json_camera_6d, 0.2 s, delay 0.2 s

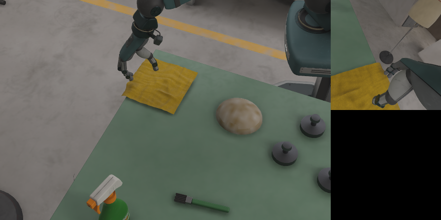R -70 -117 1570, 36 63 69, -93 30 22, 66, tips 15 6 125, 21 88 126, 4 87 125. Camera 1231, -3 -60 -80
{"arm": {"position": [-0.070, -0.117, 1.570], "rotation": [0.071, 0.720, -0.690, -0.929, 0.300, 0.217], "gripper": 0.066, "thumb": [0.015, 0.006, 0.125], "index": [0.021, 0.088, 0.126], "middle": [0.004, 0.087, 0.125]}}

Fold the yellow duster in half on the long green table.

{"arm": {"position": [-0.083, -0.123, 1.586], "rotation": [-0.220, 0.654, -0.724, -0.912, 0.125, 0.390], "gripper": 0.067, "thumb": [0.015, 0.006, 0.125], "index": [0.021, 0.088, 0.126], "middle": [0.004, 0.088, 0.125]}}
